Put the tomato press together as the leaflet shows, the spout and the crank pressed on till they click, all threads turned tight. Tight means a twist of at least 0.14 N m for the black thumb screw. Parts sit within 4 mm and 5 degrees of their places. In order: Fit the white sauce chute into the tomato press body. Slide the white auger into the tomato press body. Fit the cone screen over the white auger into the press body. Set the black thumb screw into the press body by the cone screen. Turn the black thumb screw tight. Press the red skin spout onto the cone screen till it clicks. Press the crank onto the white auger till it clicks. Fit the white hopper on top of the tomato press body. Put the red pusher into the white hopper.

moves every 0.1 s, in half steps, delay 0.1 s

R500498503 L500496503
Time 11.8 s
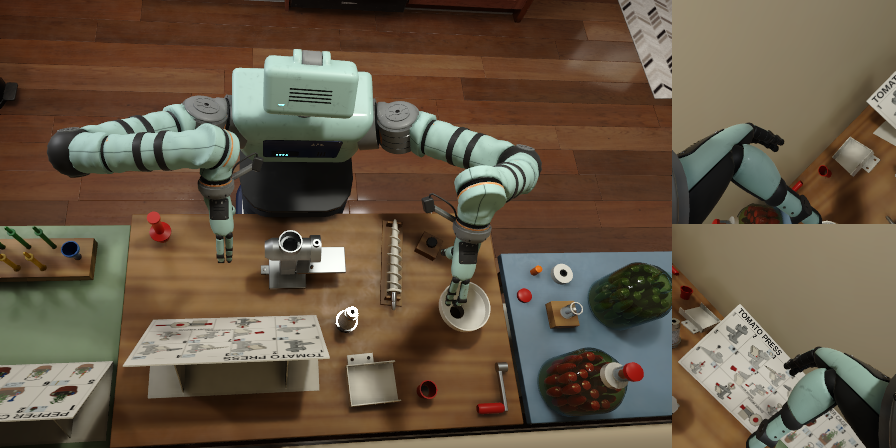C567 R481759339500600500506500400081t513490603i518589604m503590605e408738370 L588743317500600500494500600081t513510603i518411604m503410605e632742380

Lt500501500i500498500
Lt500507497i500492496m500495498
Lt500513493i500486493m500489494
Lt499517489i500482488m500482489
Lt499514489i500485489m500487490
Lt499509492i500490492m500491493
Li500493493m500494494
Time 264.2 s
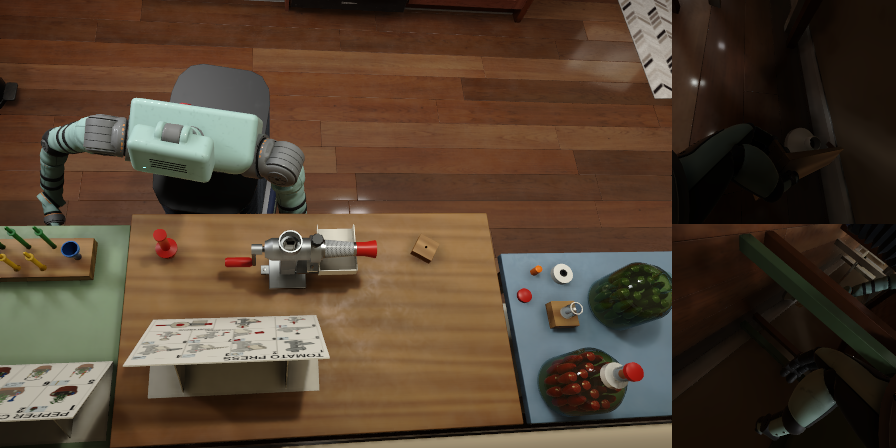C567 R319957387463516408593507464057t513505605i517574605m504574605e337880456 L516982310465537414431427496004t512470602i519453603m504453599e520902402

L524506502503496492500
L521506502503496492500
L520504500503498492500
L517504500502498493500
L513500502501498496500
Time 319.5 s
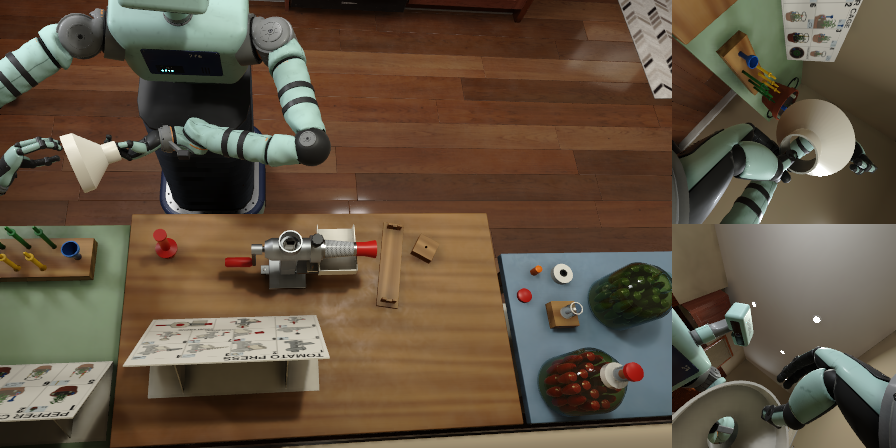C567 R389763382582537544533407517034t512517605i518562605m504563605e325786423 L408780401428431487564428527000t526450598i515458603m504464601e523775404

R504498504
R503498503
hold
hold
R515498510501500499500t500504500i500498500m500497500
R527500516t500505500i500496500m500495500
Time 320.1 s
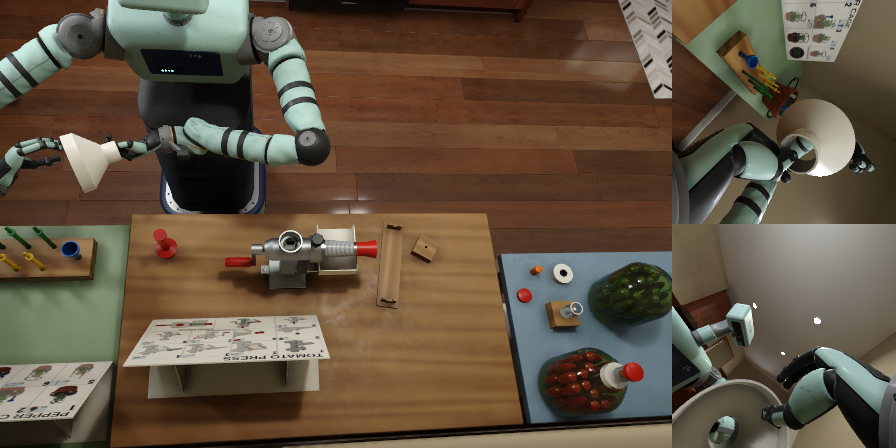C567 R389763382582536545532407518034t512517605i518562605m504563605e325786423 L408780401428431487564428527000t526450598i515458603m504464601e523775404

R528500518t500505500i500496500
R525500517t500501500i501500500m499500500
R521498513t500506499i500497500m500499500
R517498512t500501500i500498500m500498500
R511496509t500505499i500497500
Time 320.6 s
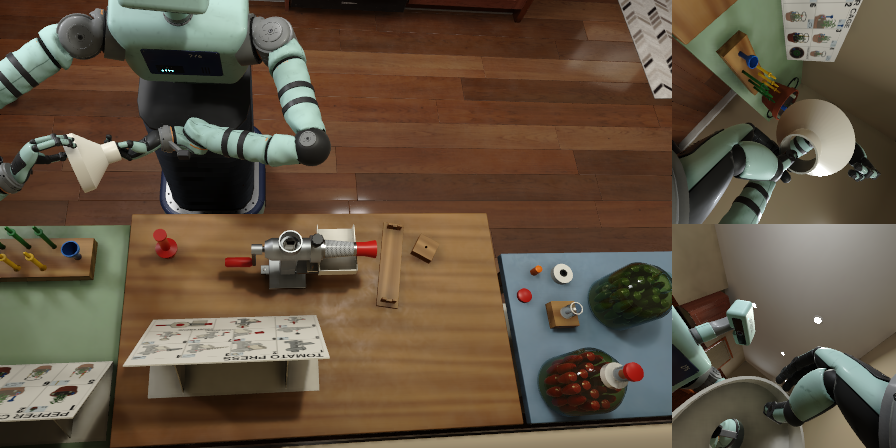C567 R395764386582535545531407517025t513522605i518559605m503559605e325787424 L408780401428431487564428527000t526450598i515458603m504464601e523775404

Rt501512497i500492498m500495499
Rt500498500i500499500m500499500
Rt500498501i500499500m500498500
Rt500499501i500498501m500496500
Rt500502501
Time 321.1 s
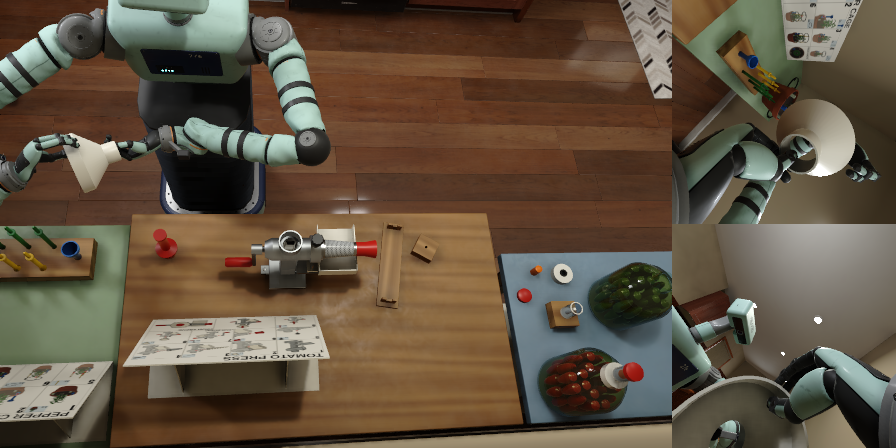C567 R396764386582535545531406517017t513525604i518554605m504555605e324787424 L408780401428431487564428527000t526450598i515458603m504464601e523775404

Rt500504500i500496500m500496500
Rt500504500i500495500m500496500
Rt500505500i500495500m500496500
Ri500495500m500496500
Rt500504500i500495500m500496500
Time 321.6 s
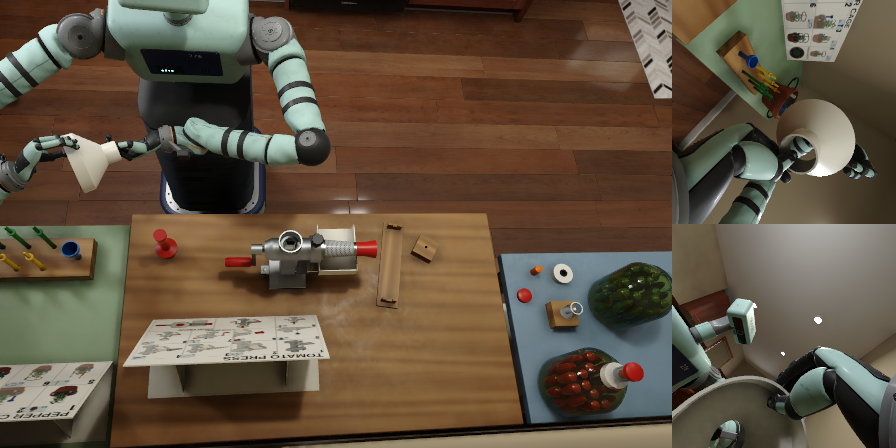C567 R396764386582535545531406517006t513530604i518548605m504549605e324787424 L408780401428431487564428527000t526450598i515458603m504464601e523775404

Rt500504500i500495500m500496500
R503498503t500505500m500496500
Rt500504499i500497499m500500499
Rt501511495i499492496m500498498 Lt490491495
Rt502518492i498487494m500495497
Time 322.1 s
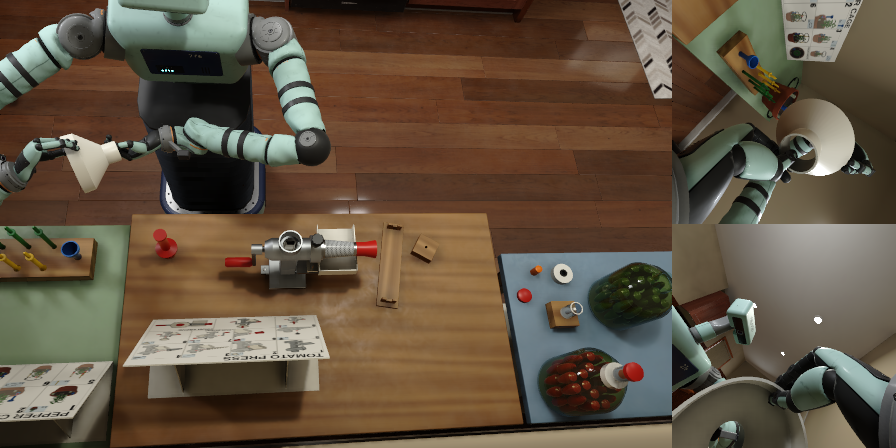C567 R396764386582535545531406517000t513534605i518545606m504546605e325787424 L408780401428431487564428527000t526450598i515458603m504464601e523775404

Rt502519491i498486493m500494497
hold
R503496503500500500500
hold
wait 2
B504505501
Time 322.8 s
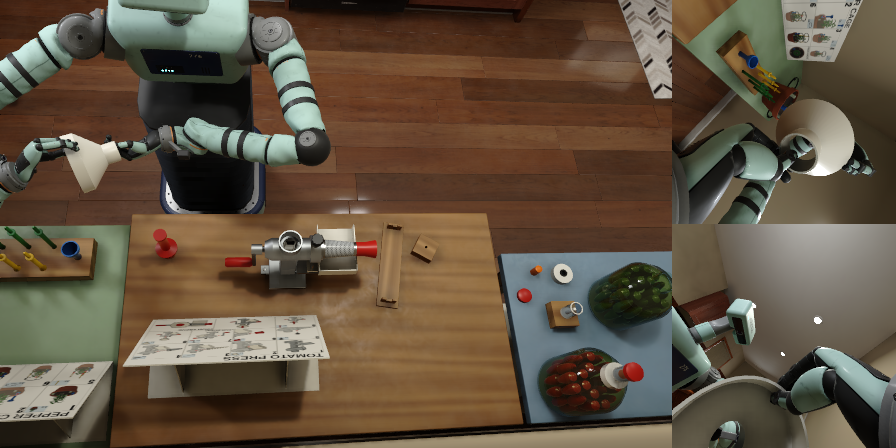C567 R396764386582535545531406517000t512535604i516544605m503544604e325788424 L408780401428431487564428527000t526450598i515458603m504464601e523775404

B512515502
B521525503
B527533505
R511498495 B533540507
B537545507
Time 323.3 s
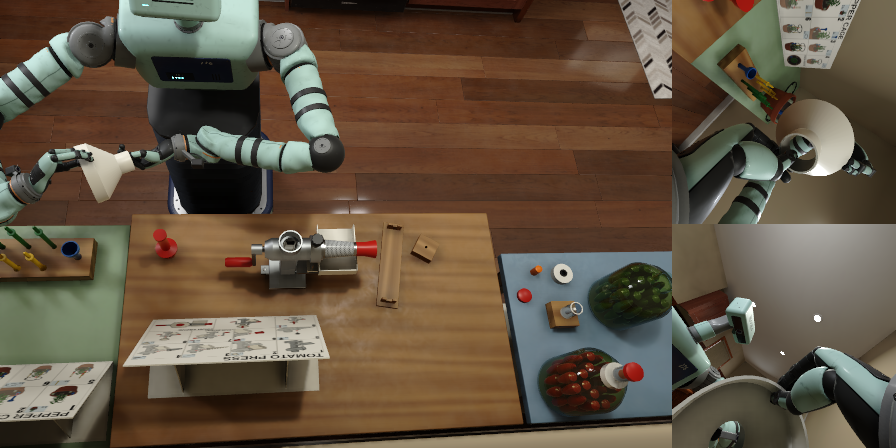C567 R408764378582535546531406517000t512535604i516544605m503544604e336788414 L420780393428431487564428528000t526450598i515458603m504464601e536776398

B538547507
B537547507
B536545507
B532539506
B526532505
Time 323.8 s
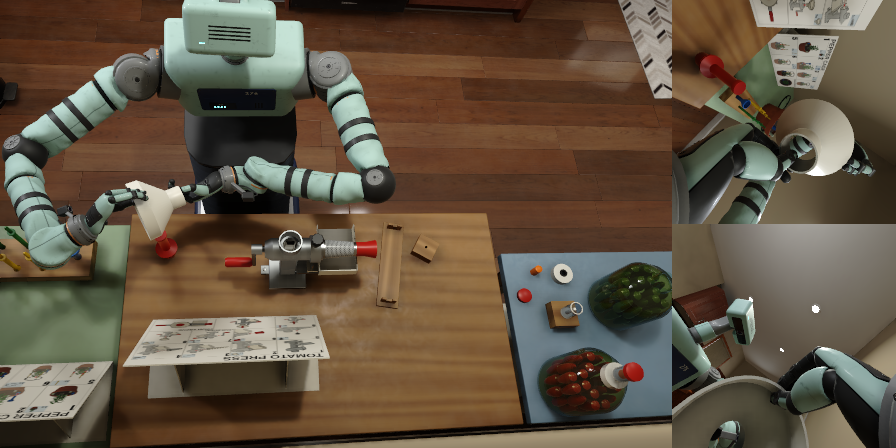C567 R441764357580535548530406518000t512535604i516544605m503544604e369788390 L452780371429431485563428529000t526450598i515458603m504464601e569775378

B519524504
B511514502
hold
hold
hold
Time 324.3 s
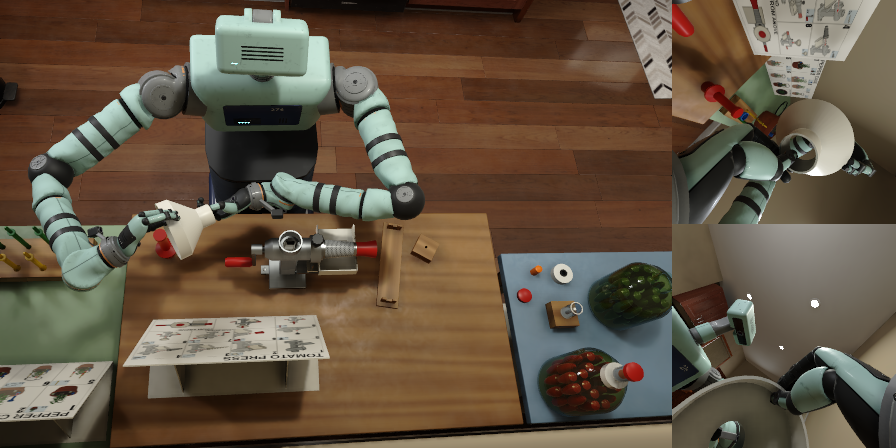C567 R451763350580535549530406518000t512535604i516544605m503544604e377787384 L463780365429431484563428530000t526450598i515458603m504464601e576775374

hold
hold
hold
hold
hold
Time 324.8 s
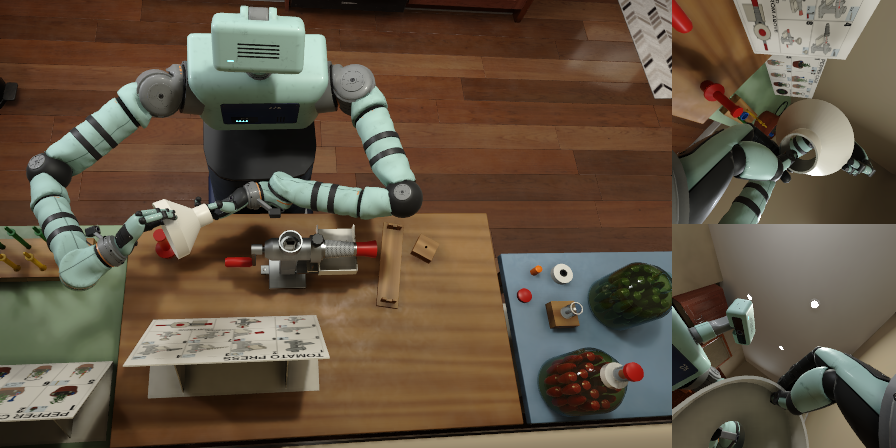C567 R451764350580535549530406518000t512535604i516544605m503544604e377788384 L462780365429431484563428530000t526450598i515458603m504464601e577775374

hold
hold
Ri501486494m501496499 Lt495493496i502512494m500499500
Lt493503501i502505497m500493502
Lt491518505i502493501m499486503
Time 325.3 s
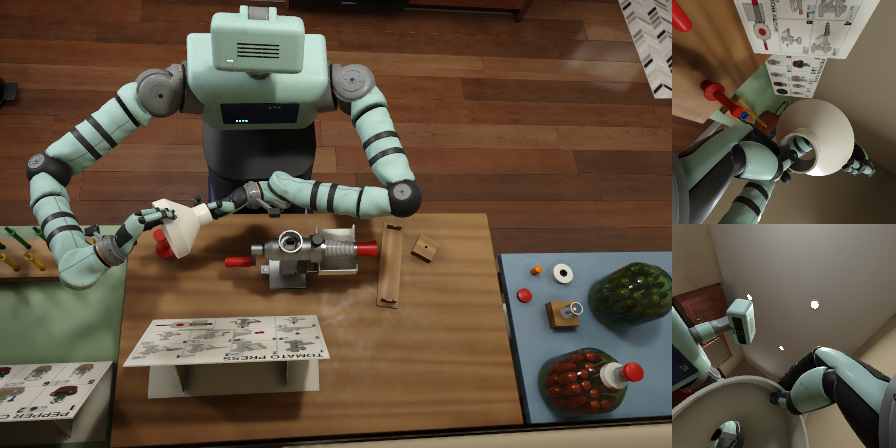C567 R450764350580535549530406518000t512535604i515544605m503544604e377788384 L462780365429431484563428530000t526450598i515459603m504464601e576775374

Ri502485493m500496498 Lt489525506i502487502m500484503
Lt487527507i502486503m500487503
Lt485527506i502486502
Ri500487494 Lt484524504i503490502m500497501
Lt482522502m500499500
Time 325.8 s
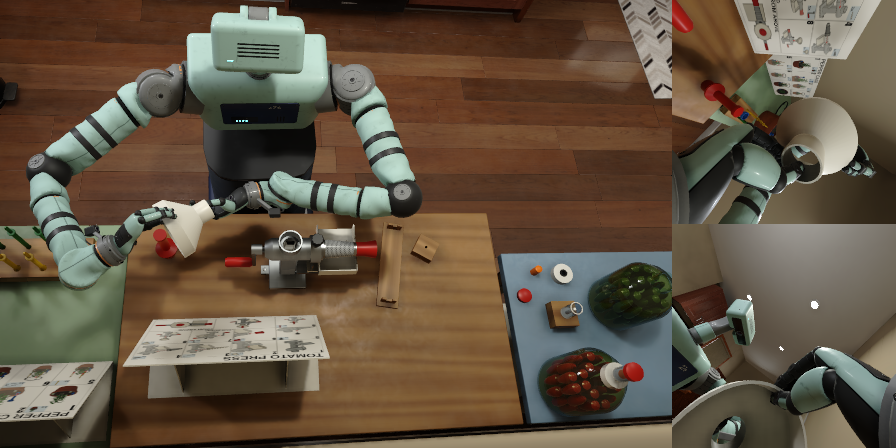C567 R450763350580535549530406518000t512535604i518544605m503546605e377788384 L462780365429431484563428530010t523469602i516446605m504446606e577776374

Ri497488495m500493497 Lt480520501i503493501
Ri494490496m500492496 Lt482519501
Lt486516501i502496501
Rt507516493i499485493 Lt497495500i501507499m500503499
Rt507515494i499482492 Lt500494499i500506499
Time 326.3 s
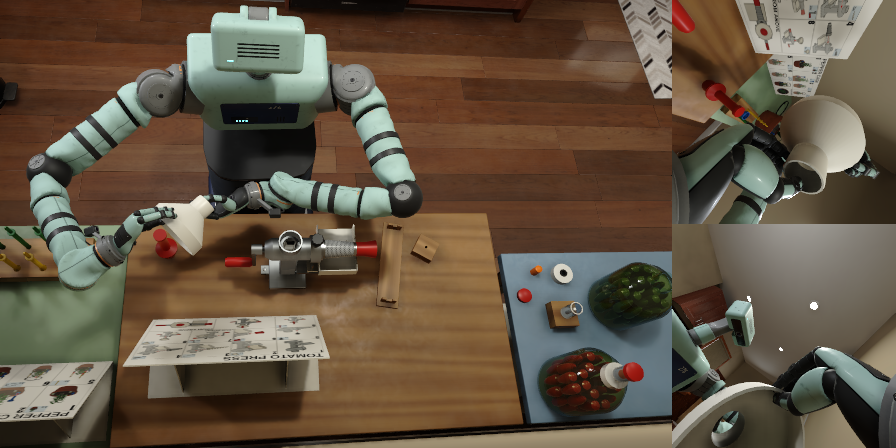C567 R450763350580534550529406518000t509537603i517547606m502548606e377788384 L462781365429431484563428529021t513477604i517443605m503445605e577776375

L503494503t499495499m500502499
Ri497484493 L508496509t499500500i501504499m500499500
L515500516t499503501i501501500m500496501
L522506523t498505501i501500500m500495501
L531506526497500500500t497505501
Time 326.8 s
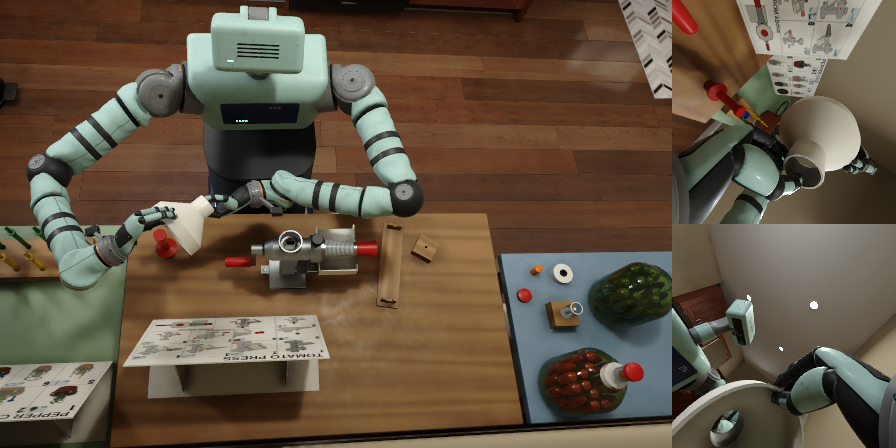C567 R450764350580534549529406518000t511536603i517546606m502546605e377788384 L464781367429431484563428530018t515475604i517442606m503447605e578776375

Rt505517492m501496498 L539498521490500501500
L549486508483500502500t500501500m500499500
L561472494474500505500
L571460484467498506500
L580456482466498505500e575500558
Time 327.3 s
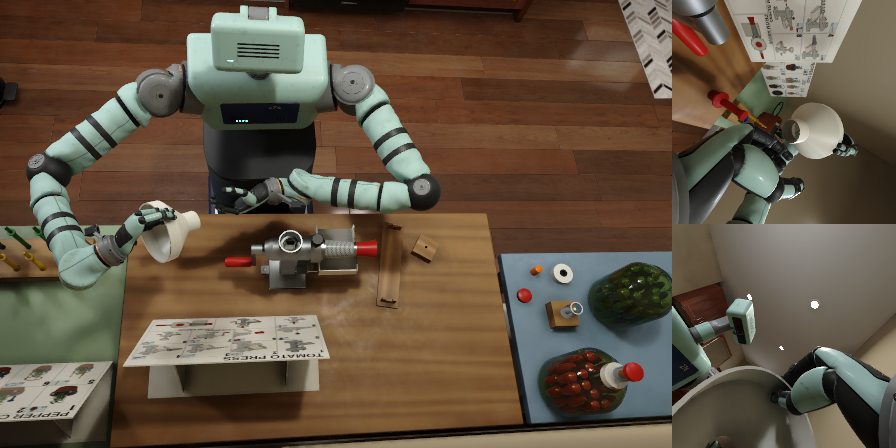C567 R450764350580535549530406518000t512536603i516544606m503544604e377788384 L475779370430429492564433539024t513479605i518442606m503443605e591778382

L585456485465496504500e572496564
L591460490465494504500e571494571
L595464495467494501500e564480575
L598468501470494501500e558462578
L599474508473494501500
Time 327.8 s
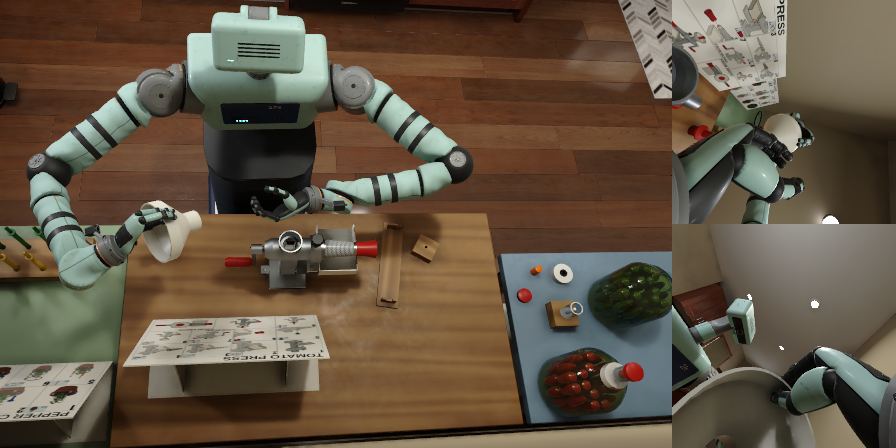C567 R451764350580535549530406518000t512536603i516544606m503544604e377787384 L500768366431429513562450560024t513479605i518442606m503443605e611775401

L600478515477492500500
L600482520479492498500
L601488525482492498500
L598494527484490498500
L598498530487490498500
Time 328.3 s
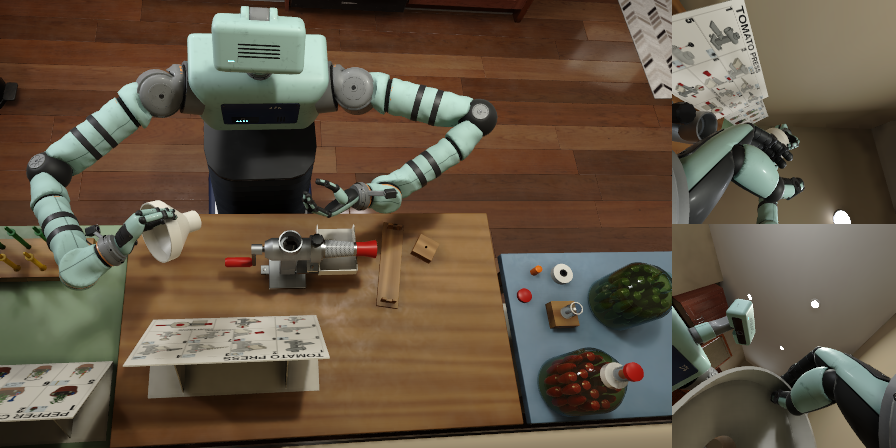C567 R451764350580535549530406518000t512536603i516544606m503544604e377788384 L527764370428435522556463574024t513479605i518442606m503443605e622762427

Rt504516493i500485492 L597502534489490497500
L594506537492490497500
L587508538494490497500
L571506534497492497500
L555506528499494499500
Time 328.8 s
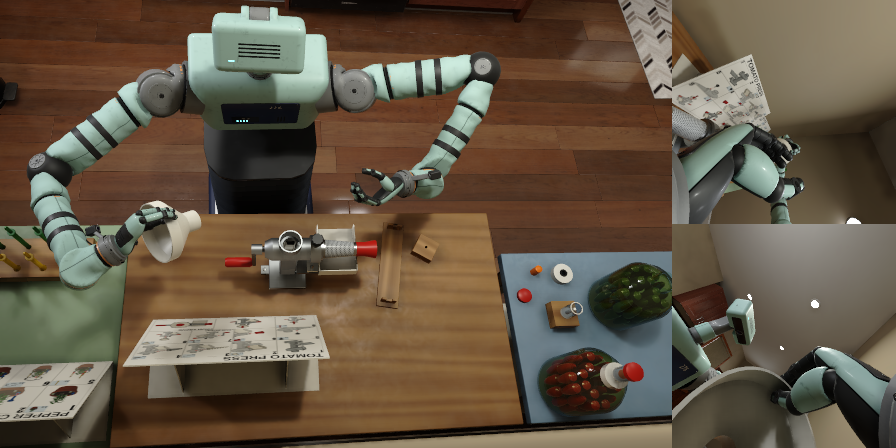C567 R451764350580535549530406518000t512536603i517544605m503544604e377788384 L555766380422441518544467583024t513479605i518442606m503443605e620749454

L538504519497496500500
L522500512
L511498506499498501500
L506498503
hold
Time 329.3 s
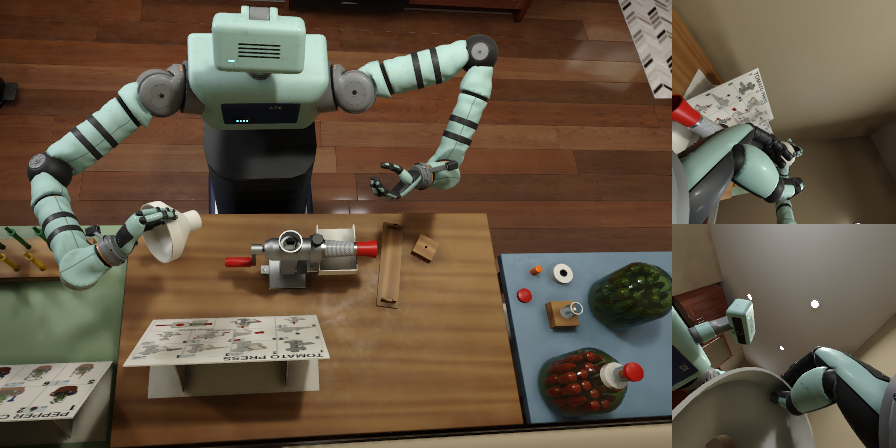C567 R451764350580535549530406518000t512536603i517544605m503544604e377788384 L563768384421441516541467585024t513479605i518442606m503443605e619747457

hold
hold
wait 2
L497498503
hold
hold
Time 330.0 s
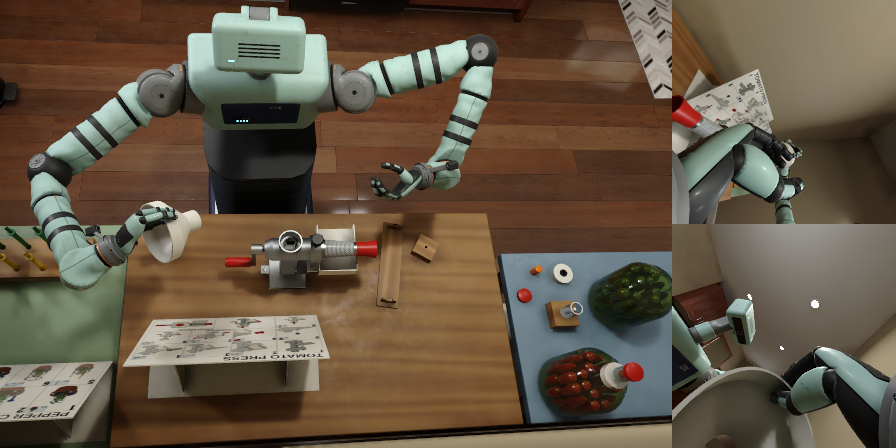C567 R451764350580535549530406518000t512536603i517544605m503544604e377788384 L563768384421441516541467585024t513479605i518442606m503443605e619747457

R513492504496502507500 L506518503503498492500
R528486506491502517500 L514542503507498485500
R541482508487504524500 L518552505509498483500
R552480508485506528500 L520554503509496480500
R556480510484506529500 L518556502509496480500
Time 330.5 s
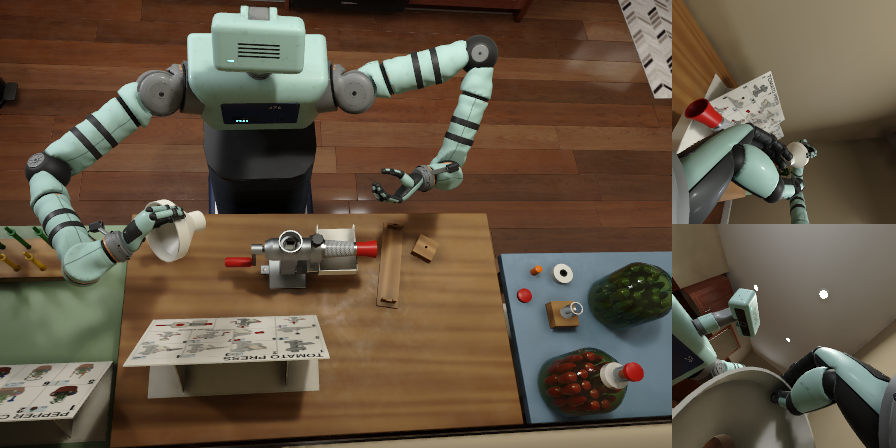C567 R456762351576547545541412523000t512536603i517544605m503544604e378783382 L565776384416448512537460584024t513479605i518442606m503443605e619747457

R559482510482506531500 L517556503509496480500
R561484508481506532500 L517556503510496479500
R562486510481506532500 L517556503510498479500
R563490511484506532500 L518554502509498480500
R566492511484508532500 L516552502509496480500
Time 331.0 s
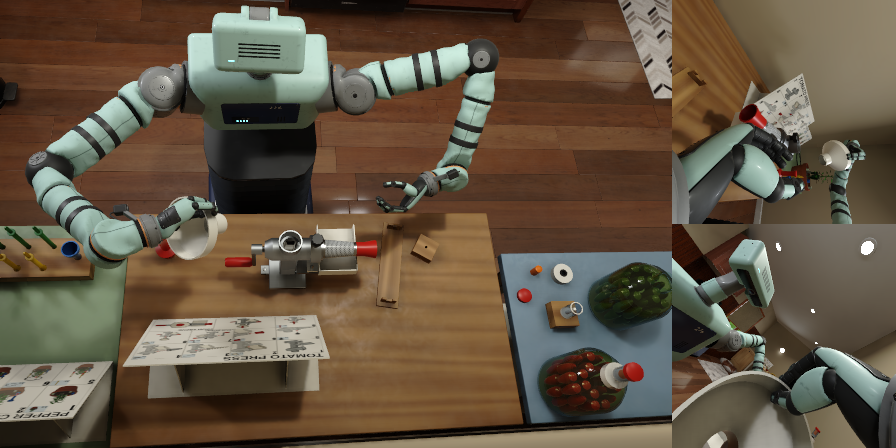C567 R474759353557576531568435534000t512536604i517544605m503544604e387768374 L570795384406465505524445580024t513479605i518442606m503443605e620748454

R568494510481508532500 L513544502509496483500
R569496511481506532500 L508532503506498486500
R570498513482506531500 L506518503503498492500
R572502511482506531500 L503506503
R572506511482506531500
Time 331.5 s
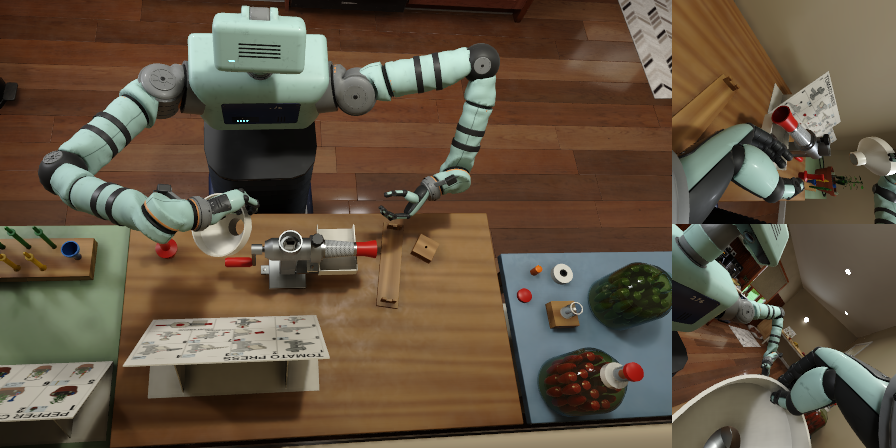C567 R491760354535592516584462538000t512535604i517544605m503544604e399756368 L573805383403476500516438577024t513479605i518442606m503443605e621749453

R573508513481508532500
R575510511481508532500
R576514513484506532500
R578520511482506531500m500497499
R578524511482506531500
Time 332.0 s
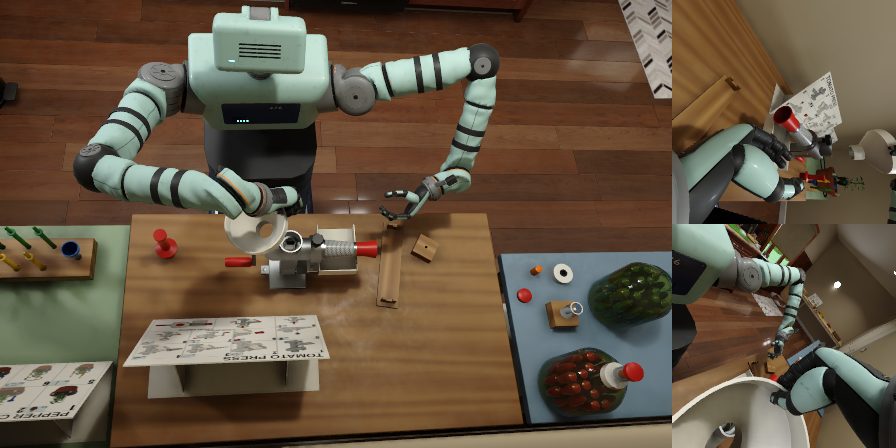C567 R513764356502600498593499536000t512535604i517543605m503544604e427740365 L574805384403476500515438577024t513479605i518442606m503443605e621749453

R571526510484506529500
R559530510485506525500
R544530508488504517500
R528526506493502510500
R513518504496502504500
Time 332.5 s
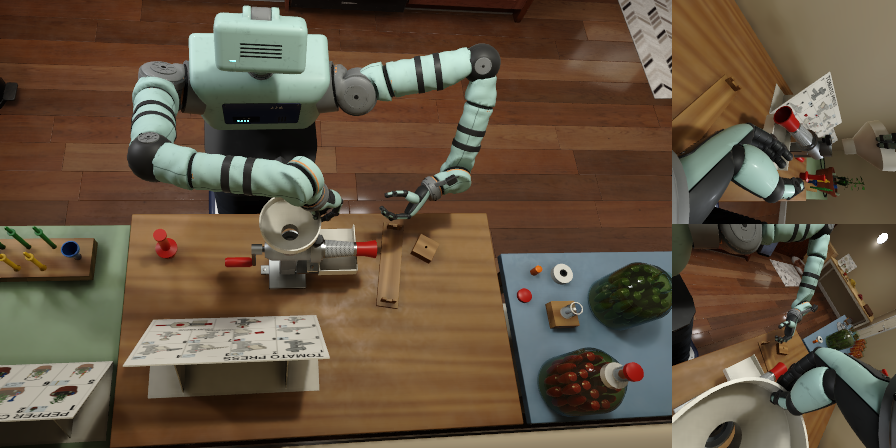C567 R528771358480597486592523531000t512535604i517544605m503544604e446735369 L574805384403476500515438577024t513479605i518442606m503443605e621749453

R501508504
hold
hold
hold
hold
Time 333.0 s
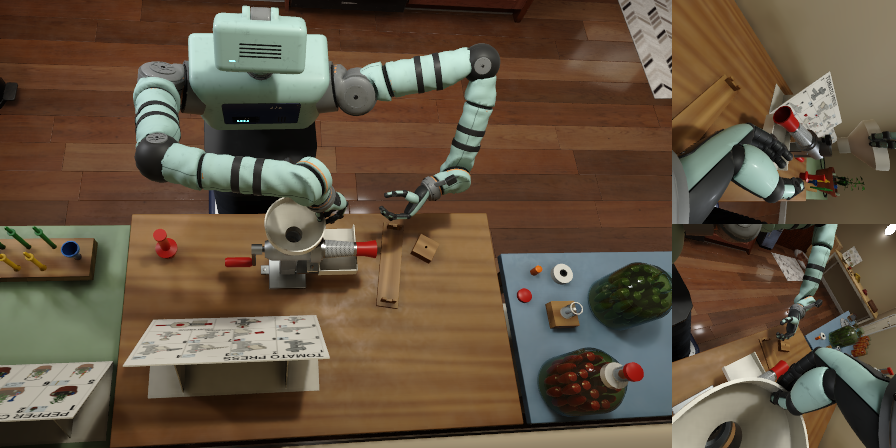C567 R530774358478596485592525529000t512535604i517544605m503544604e448735369 L574805384403476500515438577024t513479605i518442606m503443605e621749453

hold
R494498500
R493498501
R494496503
hold
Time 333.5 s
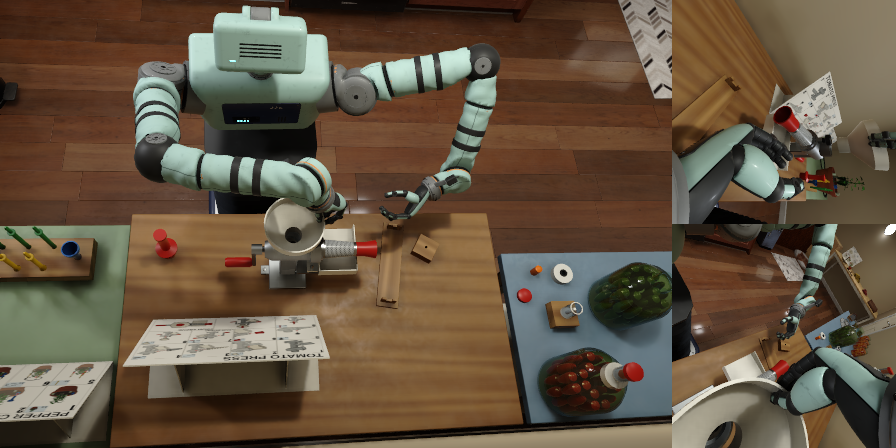C567 R530775358479596485592525529000t512535604i517544605m503544604e447735369 L574805384403476500515438577024t513479605i518442606m503443605e621749453

hold
R497508506499500501500
R494518508
R494520508499500501500
R494518508
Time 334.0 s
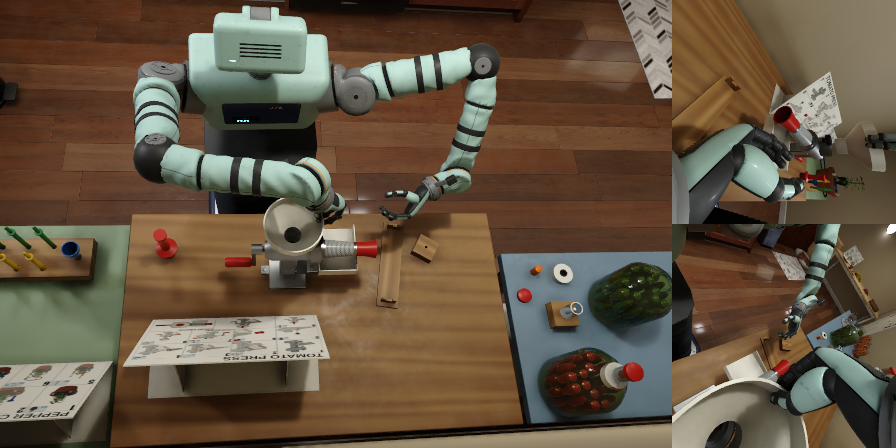C567 R529777358478596484592526529000t512535604i517544605m503544604e447736368 L574805384403476500515438577024t513479605i518442606m503443605e621749453

R497516506
R497514503
R497516503
R497518503
R497518503
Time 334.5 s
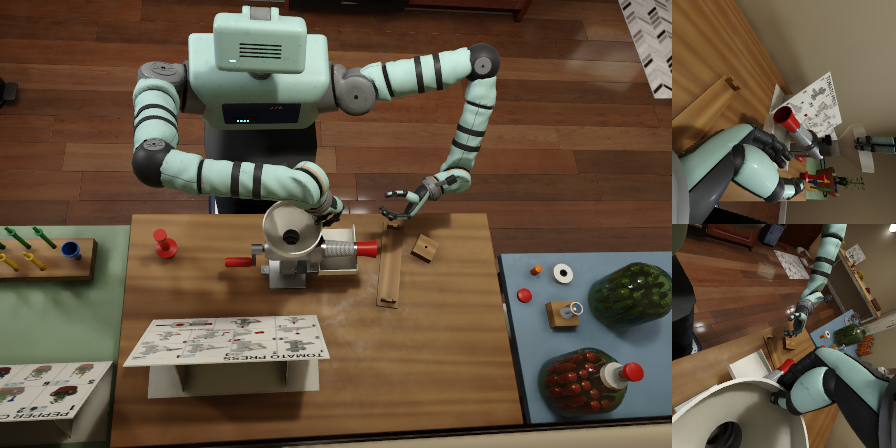C567 R529782359478596484592526529000t512535604i517544605m503544604e446738367 L574805384403476500515438577024t513479605i518442606m503443605e621749453

R497516503
R497510503
R497504503
hold
hold
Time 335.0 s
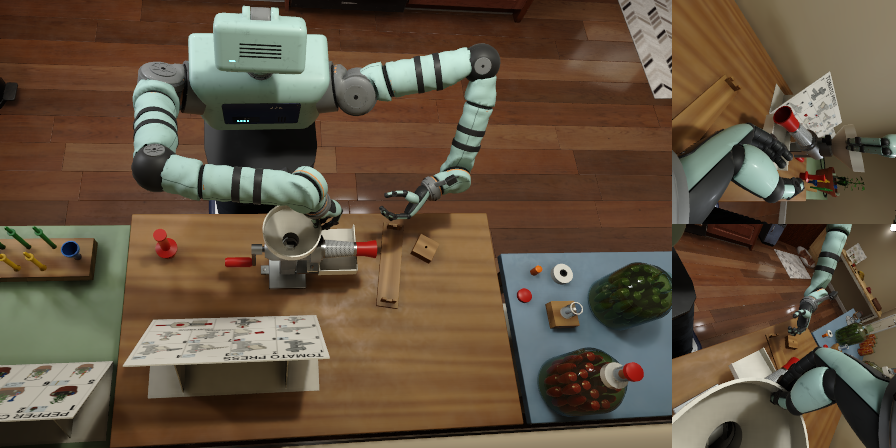C567 R529787359478596484592526529000t512535604i517544605m503544604e446741366 L574805384403476500515438577024t513479605i518442606m503443605e621749453

hold
Rt502509497i500492497m500498499
Rt500501500i500499500m500499500
Rt500499500i500501500m500501500
Rt500499500i500502500m500502500
Rt500498500i500502500m500503500
Rt500498500i500503500m500503500
Rt501491500i500509500m500509501
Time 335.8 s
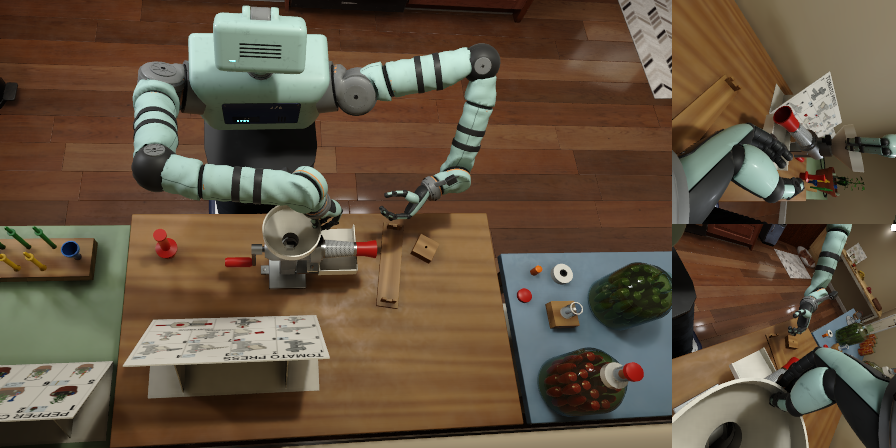C567 R529787359478596484592526529001t512533604i517546605m503546604e446740366 L574805384403476500515438577024t513479605i518442606m503443605e621749453

Rt501487500i500514500m500513501
Rt501488500m501512500
Rm501507500
Ri501503500
hold
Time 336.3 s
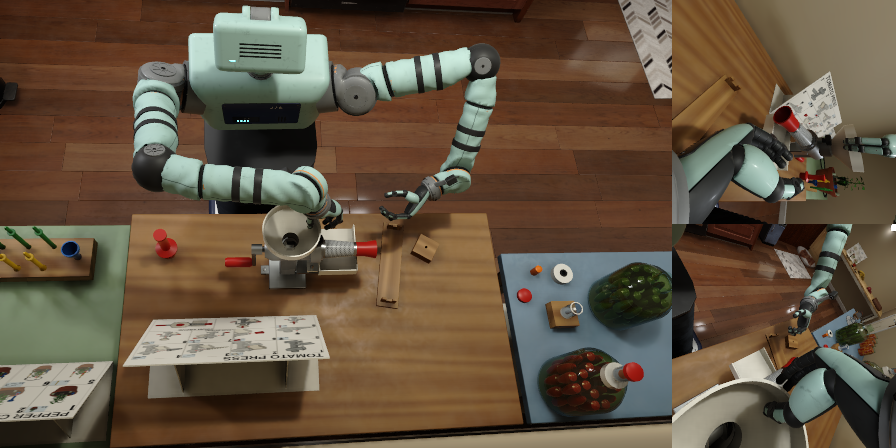C567 R529787359477596484592526529028t513519604i517560605m503560605e446740366 L574805384403476500515438577024t513479605i518442606m503443605e621749453

hold
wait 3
R499486501
R497474503
R497466503
R497460503t500497500i500502500m500503500
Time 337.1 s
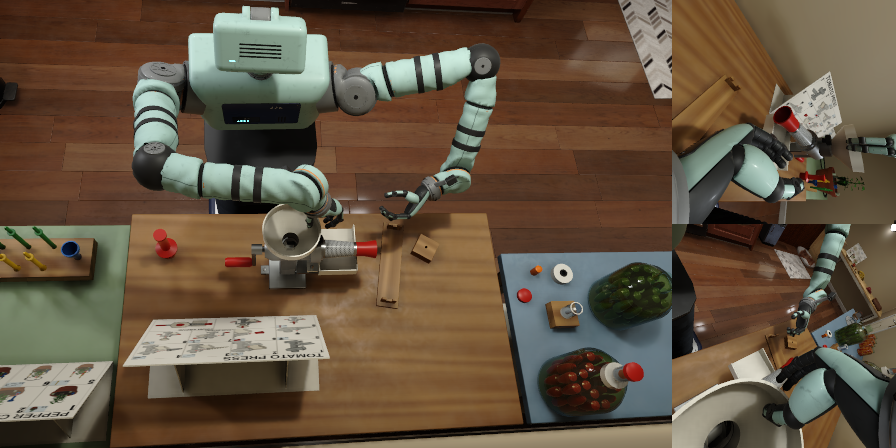C567 R529784359477596484592527529030t513519604i518561605m503560605e446739366 L574805384403476500515438577024t513479605i518442606m503443605e621749453

R496450501501500499500t500492500i500508500m500508500
R490440501506498500500t500492500m500508500
R466434499510498502500
R438434496513498502500
R415452495516496502500
